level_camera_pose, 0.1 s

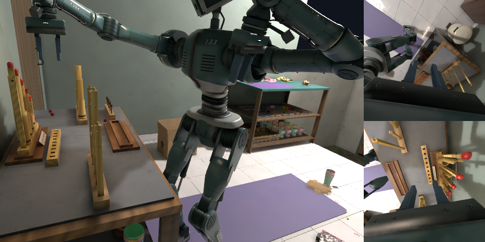R -445 93 827, 1 100 -2, -91 1 -42, 42. L 160 89 647, -14 98 15, -70 1 -71, 34. Base. Camera 456, 3 33 94, 100 -8 0
R389523457501600498409501458042 L540522412486598515430501429034 B500500500

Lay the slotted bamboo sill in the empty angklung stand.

R389523457501600498409500458042 B504490500
